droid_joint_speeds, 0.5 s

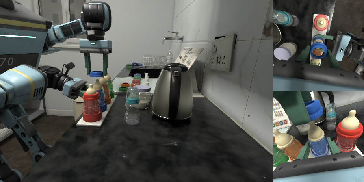R joints 85 24 -89 118 -8 -83 84, 534 -9 66, 91 20 -35, 21 -98 0, 55. L joints 131 7 -99 76 -74 86 164, 536 -7 165, 1 -1 -100, -99 -13 -1, 56. Torso joints 414. Base. Camera 856 -582 276, -25 93 -27, 96 27 3

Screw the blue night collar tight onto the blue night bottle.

[0.00, 0.00, 0.00, 0.00, 0.00, 0.00, 0.00, 0.59, -0.04, -0.01, -0.03, 0.00, -0.03, -0.04, 0.01, 0.59, 0.000, 0.000, 0.000, 0.000]
